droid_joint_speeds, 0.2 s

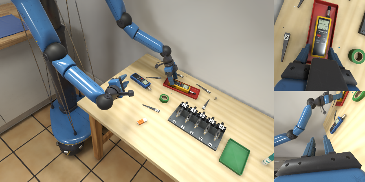R joints 0 23 56 75 -101 139, 504 -4 206, -24 95 -21, 48 -7 -88, 30. L joints 16 26 48 5 -44 -10, 656 370 45, 49 8 -87, 16 -99 0, 65. Torso joints 830. Base. Camera 916 -581 855, -34 61 -71, 80 59 11

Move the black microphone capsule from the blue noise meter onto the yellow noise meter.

[0.00, 0.01, -0.02, 0.00, 0.00, -0.01, 0.68, -0.01, -0.21, 0.90, -0.06, -0.69, 0.09, 0.31, 0.000, 0.000, 0.000, 0.00]
